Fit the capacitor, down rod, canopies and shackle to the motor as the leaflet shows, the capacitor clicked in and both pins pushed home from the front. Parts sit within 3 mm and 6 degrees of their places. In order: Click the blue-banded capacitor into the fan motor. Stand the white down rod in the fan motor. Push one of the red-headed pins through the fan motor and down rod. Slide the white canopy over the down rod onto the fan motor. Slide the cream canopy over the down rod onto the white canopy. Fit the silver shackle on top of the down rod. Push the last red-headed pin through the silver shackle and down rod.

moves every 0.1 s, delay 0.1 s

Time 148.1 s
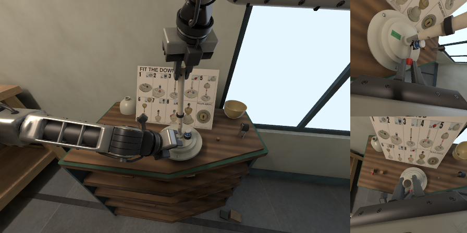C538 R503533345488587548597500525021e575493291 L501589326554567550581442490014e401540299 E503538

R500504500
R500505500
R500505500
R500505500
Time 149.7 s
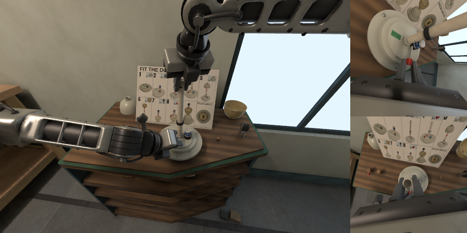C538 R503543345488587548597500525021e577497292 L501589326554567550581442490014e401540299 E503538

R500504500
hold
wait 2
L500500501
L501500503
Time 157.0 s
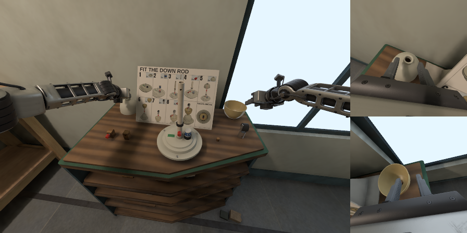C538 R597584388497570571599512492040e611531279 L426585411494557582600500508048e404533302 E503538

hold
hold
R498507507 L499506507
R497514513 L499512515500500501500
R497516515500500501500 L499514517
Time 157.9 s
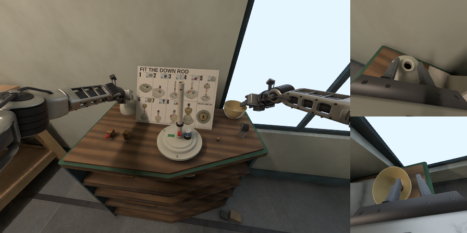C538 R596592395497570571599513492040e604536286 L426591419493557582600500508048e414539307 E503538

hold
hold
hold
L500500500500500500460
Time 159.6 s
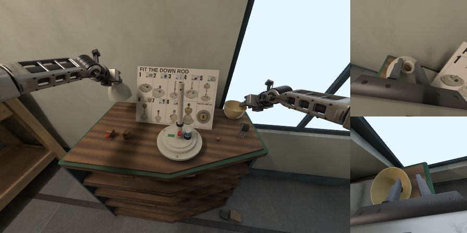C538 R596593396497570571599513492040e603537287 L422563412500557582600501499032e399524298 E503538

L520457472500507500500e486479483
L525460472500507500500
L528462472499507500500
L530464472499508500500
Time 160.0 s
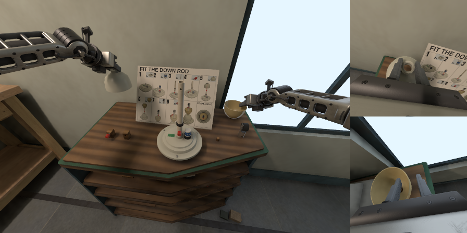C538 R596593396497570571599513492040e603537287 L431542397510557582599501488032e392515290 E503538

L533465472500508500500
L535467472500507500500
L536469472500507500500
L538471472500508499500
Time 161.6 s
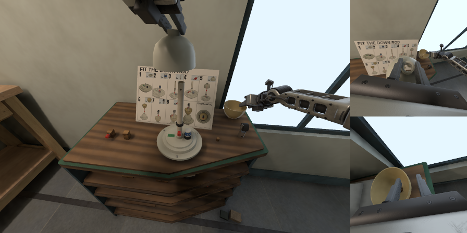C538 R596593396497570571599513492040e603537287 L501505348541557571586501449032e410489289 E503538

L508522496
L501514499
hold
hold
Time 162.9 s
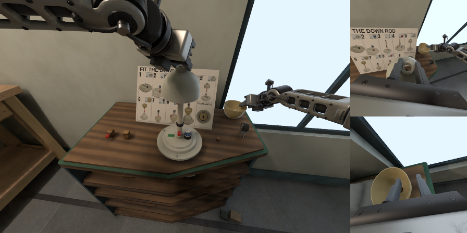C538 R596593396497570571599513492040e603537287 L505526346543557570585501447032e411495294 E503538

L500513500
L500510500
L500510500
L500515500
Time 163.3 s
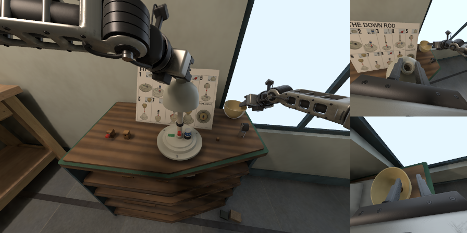C538 R596593396497570571599513492040e603537287 L505534346543557570585501447032e410497295 E503538

L500521500
L500530500
L500536500
L500539499
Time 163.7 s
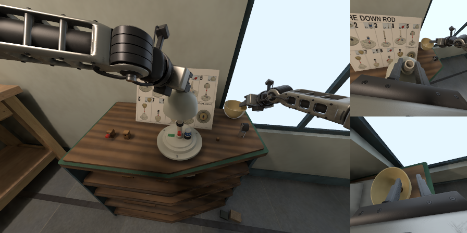C538 R596593396497570571599513492040e603537287 L505542346543557570585501447032e411501298 E503538

L500538499
L500538500
L500537500e503521509
L500533500e502517507
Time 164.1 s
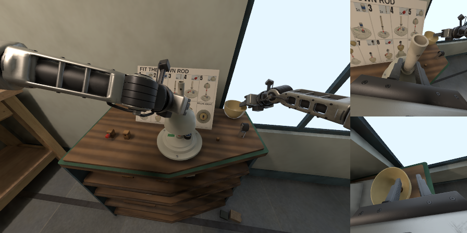C538 R596593396497570571599513492040e603537287 L505561346543557570585501447032e412511303 E503538

L500526499
L500518500
L500511500
L500505500
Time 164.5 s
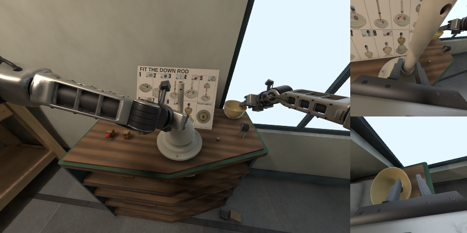C538 R596593396497570571599513492040e603537287 L505573346543557570585501447032e413519305 E503538

hold
hold
R500500500500500500460 L499500500500500500516
hold
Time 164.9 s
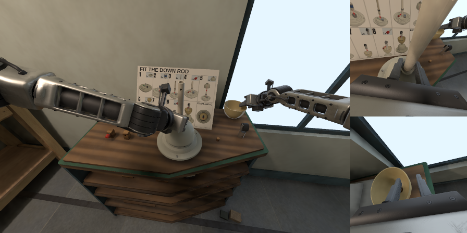C538 R596593396497570571599513492040e603537287 L505574346543557570585501447032e413520305 E503538

L500500500
hold
R500498501 L499499498
R500488501 L495493491
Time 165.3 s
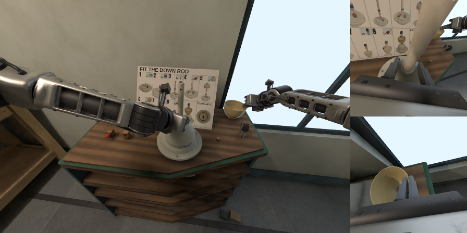C538 R596593396497570571599512492004e603537287 L505574346543557570585501447048e413520305 E503538

R499477500 L489485484
R499470499 L483482479499499500500
R497469499 L477483479498498500500
R491463495500499500500 L465487485497497501500
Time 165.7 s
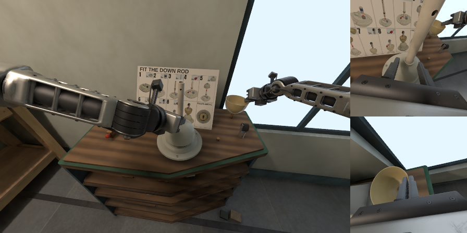C538 R595583396497570571599512492004e604533286 L499568339542558570586500448048e408516302 E503538

R484457490 L452492492496495501500
R479454486500499500500 L446499497495493501500e458499463
R476456485500498500500e505475491 L445505501495493502500
R475458484 L445508503495492503500
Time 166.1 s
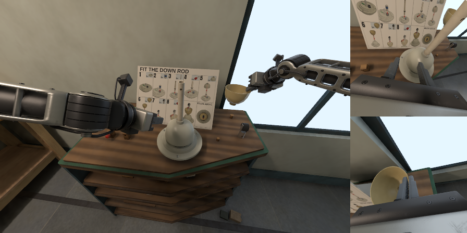C538 R588564392496570571599512494004e607524283 L478566336535563569590499456048e391514289 E503538

R473458483500498501500 L445512504494491502500
R472459483 L445515504494492502500
R471460483499498500500 L446517504494492502500
R470461482499498500500 L447520504494491503500
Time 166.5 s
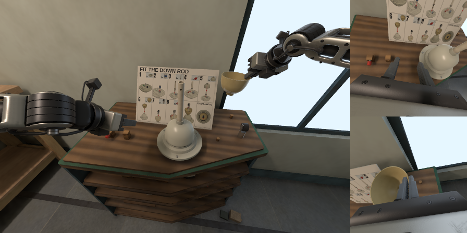C538 R576546384494570571599513496004e608515279 L453571338525570567594498467048e377521271 E503538

R469461481500498500500 L449522504494491503500
R468463480500498500500 L450525504494492502500
R467464480500498500500 L452528505494492502500
R466465480500498501500e489478498 L458533507495493502500
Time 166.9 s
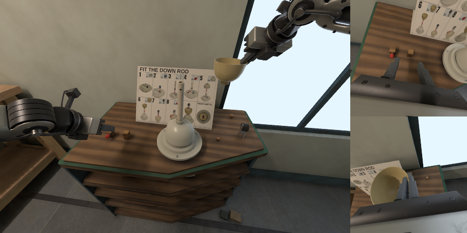C538 R562529375492570571599512499004e606507278 L431582339514576563598499479048e371529258 E503538

R466466479500498501500 L466536510496494502500
R465468478500498500500 L480531513498496501500
R463470477500498500500 L493523513499498500500
R462473476 L499512508
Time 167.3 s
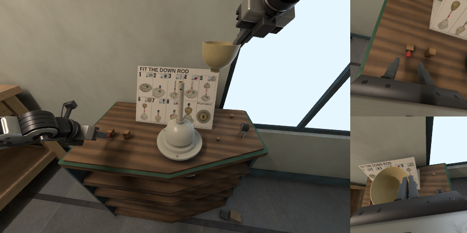C538 R548515367490570571599513502004e601498277 L419595344509580560599500486048e370531257 E503538

R461477475499498500500
R458482474
R457490474500499500500
R462504476500499500500
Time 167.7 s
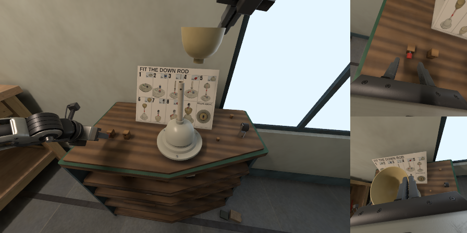C538 R528505355488571570599512504004e592489278 L418598346508580560599500487048e371531259 E503538

R470516481500498501500e491493501
R482522489 L500500500
R492521495
R498513498
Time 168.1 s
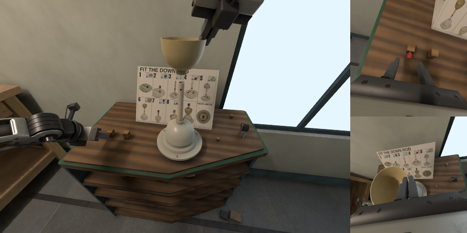C538 R517512348487570570599513506004e588486279 L418598346508580560599500487048e371531260 E503538

R500504500
hold
hold
R500504498502500499500
R501507496503500498500
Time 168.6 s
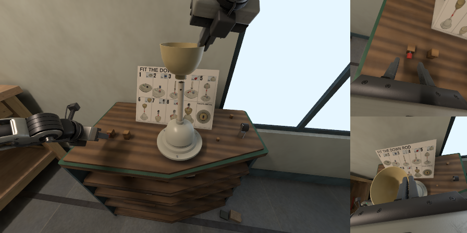C538 R516514347487570570599513506004e588487279 L418598345508580560599500487048e371531259 E503538

R501509497503500499500
R500510499501500500500
R500511500
R500513500
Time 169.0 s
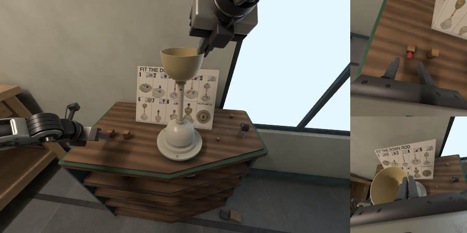C538 R517518346488568572599511506004e589488279 L418598346508580560599500487048e371531259 E503538

R500521500
R500530500
R500536500
R500539500
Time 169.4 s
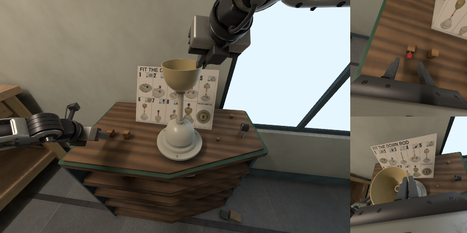C538 R517527346488568572599511506004e591491281 L418598346508580560599500487048e371531259 E503538

R500540500e500511508
R500538500
R500533499
R500527500
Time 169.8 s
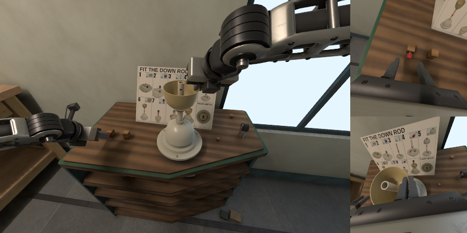C538 R517545346488568572599511506004e591497285 L418598346508580560599500487048e371531259 E503538

R500518500
R500511500
hold
R500502500
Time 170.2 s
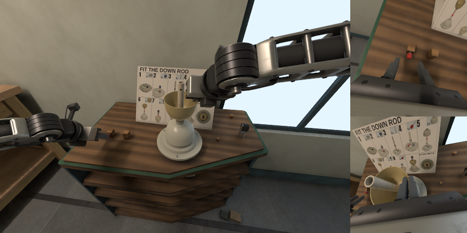C538 R517553346488568572599511506004e591501287 L418598346508580560599500487048e371531259 E503538

hold
hold
R500500500500500500536
hold
hold
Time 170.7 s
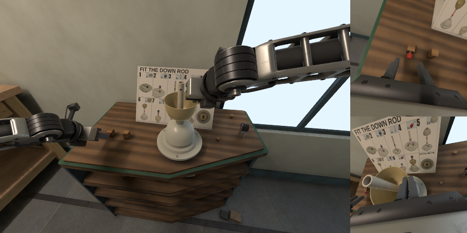C538 R517554346488568572599511506004e591501287 L418598346508580560599500487048e371531259 E503538

hold
R501496495
R502488487
R505482481
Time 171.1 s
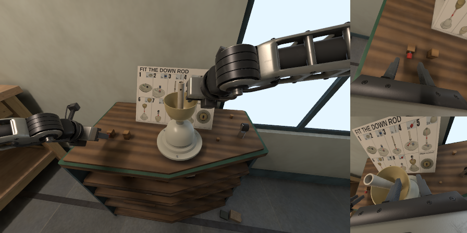C538 R517553346488568572599511506040e591501287 L418598345508580560599500487048e371531259 E503538

R507480478499501499500
R516483478497501499500
R530489481495502499500e525496474
R541498487494502499500
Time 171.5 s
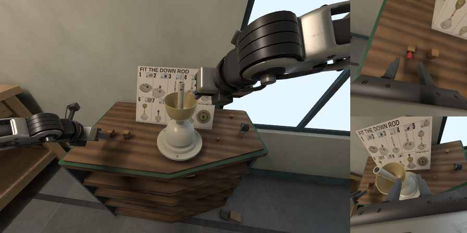C538 R523545335489570570599510505040e596497281 L418598346508580560599499487048e371531259 E503538

R546508495493503498500
R548516503492503498500
R547522509492503498500
R544526512492504498500
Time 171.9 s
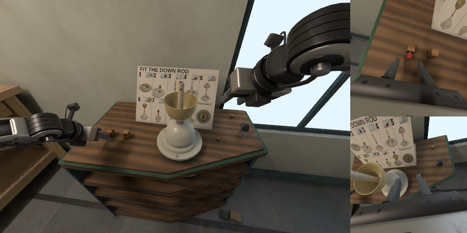C538 R543549334494578563600508500040e610502269 L418598346508580560599500487048e371531259 E503538

R542529514491504498500e512515491
R540530516491504498500
R537531518491503498500
R535533519491503498500
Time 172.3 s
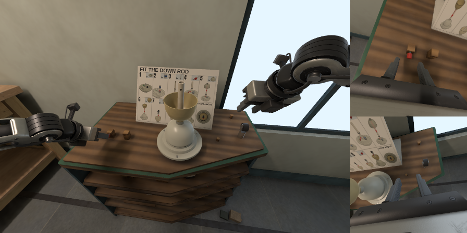C538 R561562341499586552600505494040e616510265 L418598346508580560599500487048e371531260 E503538

R533534520492503498500
R529536519493503498500
R524537520494503498500
R518534518496502499500
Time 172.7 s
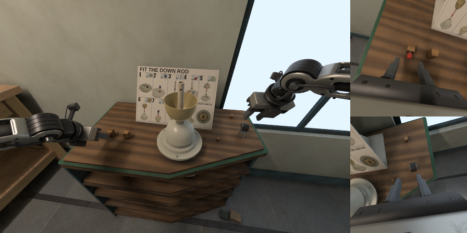C538 R575578349503591541599502489040e616516268 L418598346508580560599500487048e371531259 E503538

R510527513498501499500e493505512
R504517507499501499500
R501506503
hold
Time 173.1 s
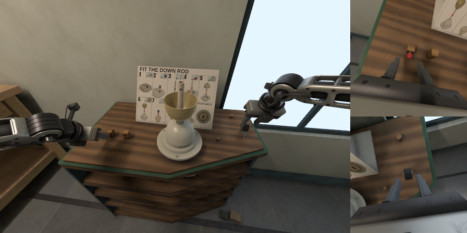C538 R579588354505593537599500487040e613519274 L418598345508580560599500487048e371531259 E503538

hold
hold
R500509503500500500510 L501507504
R500518506 L502514509
R500521508 L503516511
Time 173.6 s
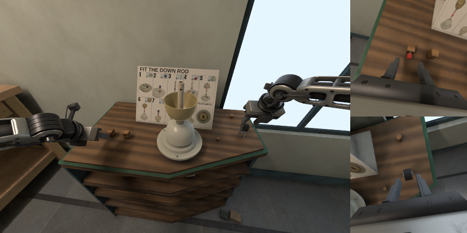C538 R579589355505593537599500487048e613519275 L419599346508580560599499487048e371531261 E503538

R500518507 L502513510
R500515506 L501511508
R501512505 L501509507500500501500
R500507503 L501505504
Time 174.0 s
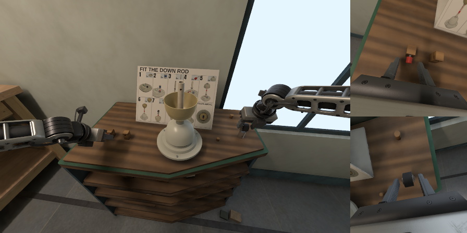C538 R579597357505593537599500487050e611523278 L419605350508580560599500487048e374531267 E503538

hold
hold
R500500499500500500460 L500500500500500500460
R500500500500500500460 L500500500500500500460
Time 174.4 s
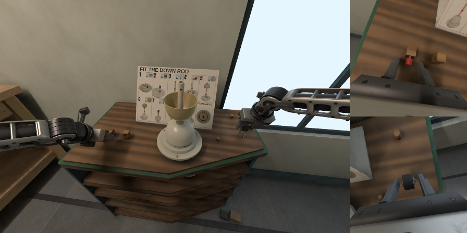C538 R579599358505593537599500487050e610523279 L420606352508580560599500487048e374531269 E503538

R500500500500500500460 L500500500500500500460
L500500500500500500482
R500498500 L500500498
R500489500 L499500488
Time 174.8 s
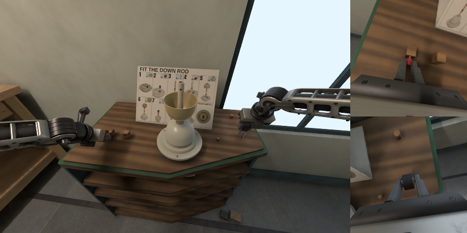C538 R579599358505593537599500487033e610523279 L420606352508580560599500487014e374531269 E503538

R500478500 L497501478
R497468499 L496501472500500499500e490508473
R492462499e499484497 L498498470500500498500e490509468
R486457498e496480499 L504487470499500494500
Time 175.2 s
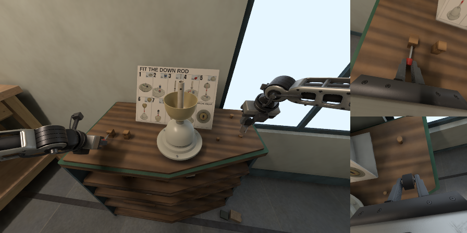C538 R579588358505593537599500487033e611520277 L418606342508580560599499487014e371532261 E503538

R481454497e494479500 L510476472498500491500
R478454496 L519465477498500487500
R476455495 L526457482498500484500
R474456495 L531455487497501483500
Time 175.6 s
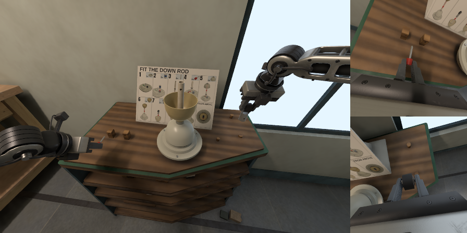C538 R571571357505593537599500487033e609512277 L423597331518579558598486487014e368535246 E503538

R473456496 L535456491497501482500
R472457496 L537459494497500481500
R471458495e482477504 L537462496497500481500
R470458494e480477504 L538464497498501481500
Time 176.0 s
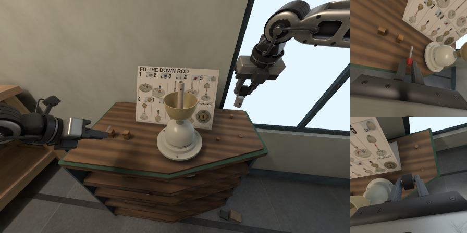C538 R559551355505593537599500487033e603503279 L438577326539574554591460488014e368534243 E503538

R469459494500499500500e478479505 L539466498498501481500
R467461494e476480505 L541467499497500481500
R466462494e473480505 L543469499497500481500
R464464494e471481505 L544471499498500481500
